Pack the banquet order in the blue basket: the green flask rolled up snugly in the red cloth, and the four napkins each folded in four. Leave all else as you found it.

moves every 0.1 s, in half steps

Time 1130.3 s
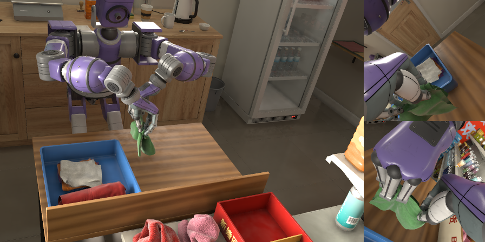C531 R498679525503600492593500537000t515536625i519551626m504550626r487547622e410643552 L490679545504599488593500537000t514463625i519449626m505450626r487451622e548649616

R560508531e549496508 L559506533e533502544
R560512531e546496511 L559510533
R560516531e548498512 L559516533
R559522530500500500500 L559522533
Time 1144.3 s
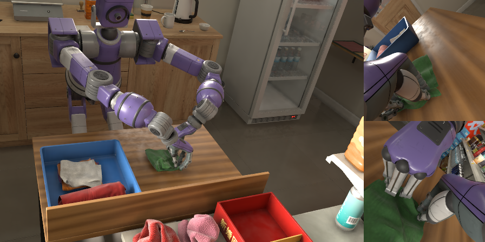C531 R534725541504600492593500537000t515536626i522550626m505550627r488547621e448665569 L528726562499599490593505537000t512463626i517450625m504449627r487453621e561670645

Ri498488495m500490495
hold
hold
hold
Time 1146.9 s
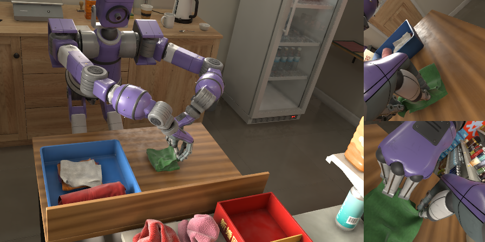C531 R532714541503600492593500538000t514543624i523554627m504545624r488547621e444659565 L526714562504599490593500537000t512463626i517450625m504449627r487453621e562666644

L497492500
hold
R500500500
R497498500 L498498499
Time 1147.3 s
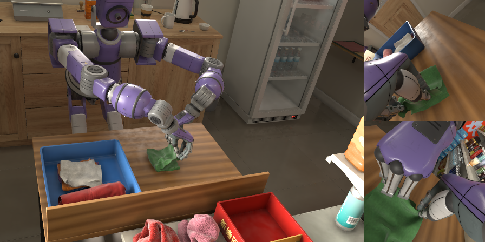C531 R532713541503600492593500538000t514543624i523554627m504545624r488547621e444658565 L526713562504599491593500537000t512463626i517450625m504449627r487453621e562665644

R494486498 L493488496
R490474494 L487474491
R487466491 L482466490e499482489
R484464491 L481464491
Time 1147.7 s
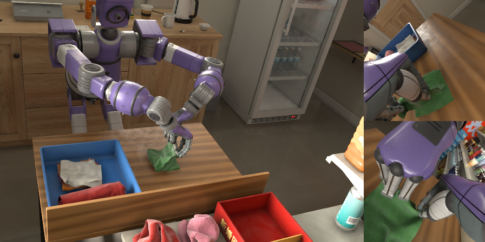C531 R531709540503600492593500538000t514543624i523554627m504545624r488547621e441656563 L524709560504599490593500537000t512464626i517450625m504449627r487453621e561664642

R484464491 L481464491
R484462491e485474490 L481462489
R484462491e487474491 L481462489
R484460491e482474493 L481460489
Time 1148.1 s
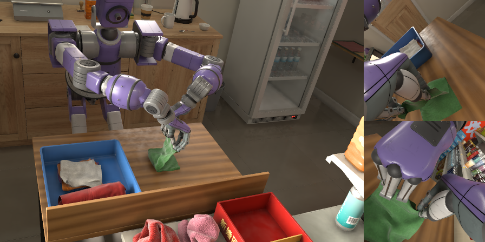C531 R527701538503600492593500538000t514543624i523554627m504545624r488547621e438651561 L520702558504599491593500537000t512463626i517450625m504449627r487453621e561660639

R482460490e485476493 L481460491
R482456490 L481456489
R482456490 L481456489
R481452489 L481454489
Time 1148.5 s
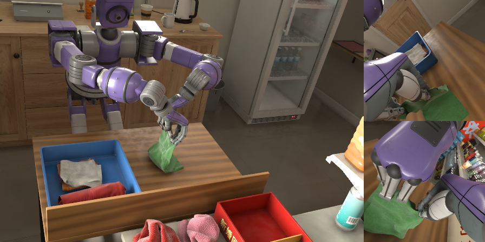C531 R523692536503600492593500537000t514543624i523554627m504545624r488547621e435646559 L515692556504599491593500537000t512463626i517450625m504449627r487453621e559657635

R481452489 L481452489
R479452487 L481450489
R479452487 L479452487
R478452486 L478452486
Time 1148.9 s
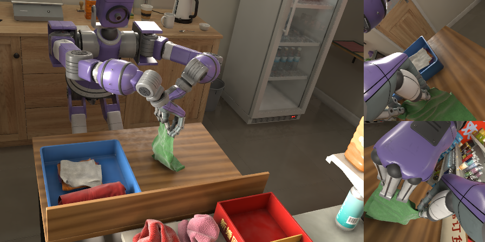C531 R519682533503600492593500537000t514543624i523554627m504545624r488547621e432642559 L511682554504599491593500537000t512463626i517450625m504449627r487453621e557653630

R478456486 L478456486e487472478
R476458485 L478456486498500499500
R473456485 L475458486
R473462485 L473462485
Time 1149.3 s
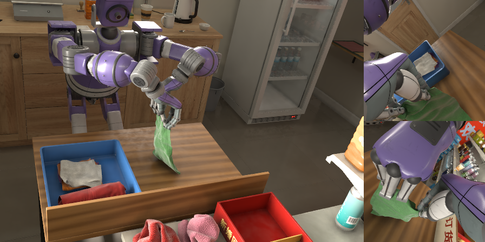C531 R514673530503600492593500537000t514543624i523554627m504545624r488547621e429637558 L506673551504599490593500537000t512463626i517450625m504449627r487453621e554648626

R473460482 L473460482
R472460481 L472460481
R470462482 L469460481
R469462481 L469462481
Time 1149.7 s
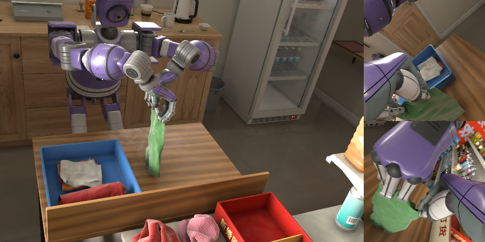C531 R508664526503600492593500537000t514543624i523554627m504545624r488547621e427634558 L501664547504599490593500537000t512463626i517450625m504449627r487453621e550643620

R469462481 L470464479
R470466479 L470466479
R481480486 L479478487
hold
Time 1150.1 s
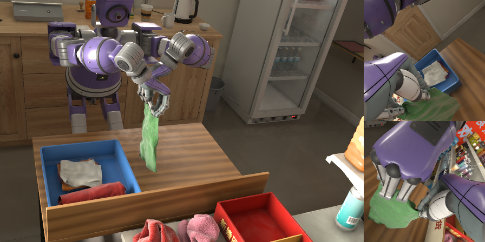C531 R503658523503600492593500537000t514543624i523554627m504545624r488547621e426631559 L495658543504599490593500537000t512463626i517450625m504449627r487453621e545639614

R502500501
hold
hold
L498500499
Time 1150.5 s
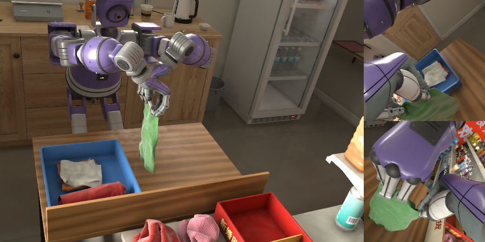C531 R503658523503600492593500537000t514543624i523554627m504545624r488547621e426631559 L495658543504599490593500537000t512463626i517450625m504449627r487453621e545639614

hold
R500500500
hold
hold
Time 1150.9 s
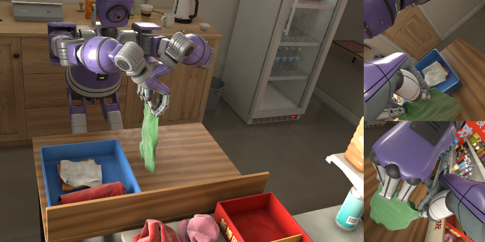C531 R503658523503600492593500537000t514543624i523554627m504545624r488547621e426631559 L495658543504599490593500537000t512463626i517450625m504449627r487453621e545639614

hold
hold
hold
hold
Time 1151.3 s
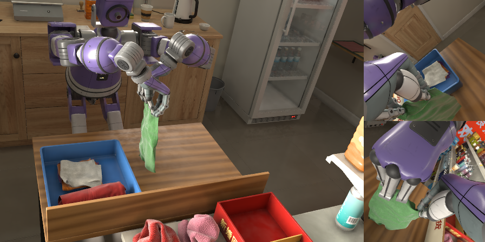C531 R503658523503600492593500537000t514543624i523554627m504545624r488547621e426631559 L495658543504599490593500537000t512463626i517450625m504449627r487453621e545639614

hold
hold
hold
hold
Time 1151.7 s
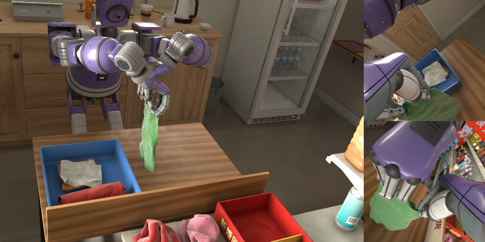C531 R503658523503600492593500537000t514543624i523554627m504545624r488547621e426631559 L495658543504599490593500537000t512463626i517450625m504449627r487453621e545639614

hold
hold
hold
hold
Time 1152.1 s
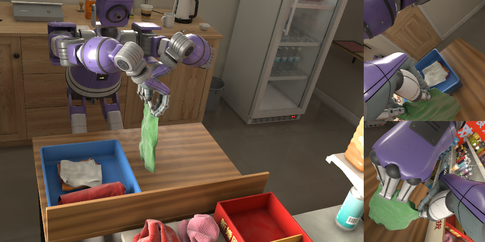C531 R503658523503600492593500537000t514543624i523554627m504545624r488547621e426631559 L495658543504599490593500537000t512463626i517450625m504449627r487453621e545639614

hold
hold
hold
hold
R481500491e484494497 L481498491500500503500e494492492
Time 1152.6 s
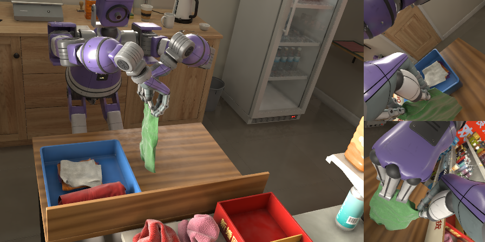C531 R503658523503600492593500537000t514543624i523554627m504545624r488547621e426631559 L495658543504599490593500537000t512463626i517450625m504449627r487453621e545639614

R460500482499500502500 L462496483
R447500478 L450496478499500502500
R449500480500500503500 L447494478497500503500
R452502479499500504500 L452498479
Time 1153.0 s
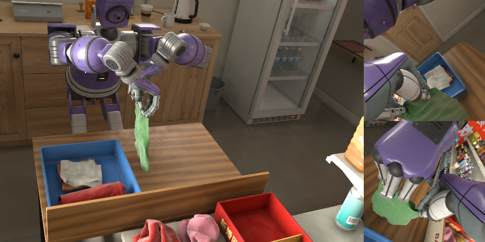C531 R493658519502600491593501537000t514543624i523554627m504545624r488547621e419630556 L486657539502599489593502537000t512463626i517450625m504449627r487453621e540638610

R455502479499500504500 L455500479
R453502481499500504500 L453500481497500503500
R453502481 L453498481
R453502481497500503500 L455500482499500504500e475490483
